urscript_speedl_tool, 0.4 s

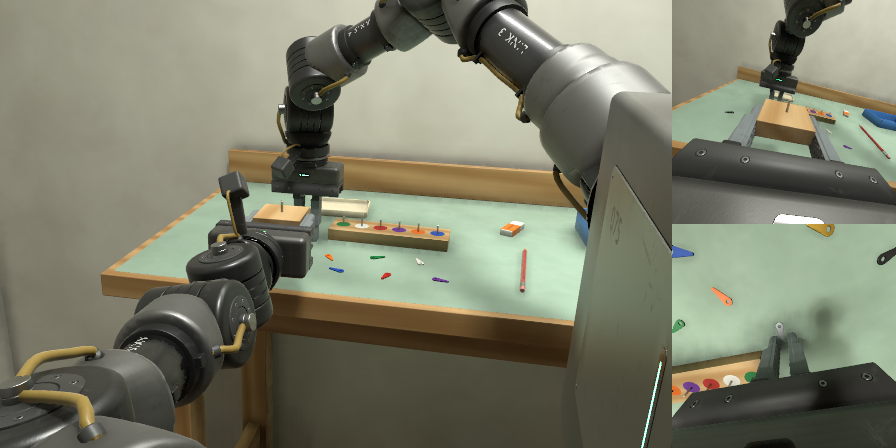R -38 361 1003, 1 100 2, -98 0 21, 13. L -62 262 767, 16 0 99, 99 0 -16, 59. Camera 1193, 1 32 95, 100 -3 0

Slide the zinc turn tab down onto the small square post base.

speedl(in_tool([0.002, -0.001, 0.000, -0.01, 0.00, 0.00]), a=5) # right
rq_move(239) # right
speedl(in_tool([0.000, 0.000, 0.000, 0.00, 0.00, 0.00]), a=5) # left
rq_move(146) # left
